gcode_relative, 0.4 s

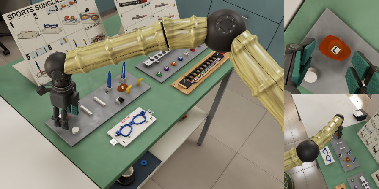R 918 -175 31, 0 0 -100, 17 -99 0, 62. Camera 446 314 802, 27 -67 -70, -88 -46 10

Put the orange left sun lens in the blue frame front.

G91 G1 X0.7 Y0.3 Z-0.3 A0.0 B0.0 C0.0 S24.6
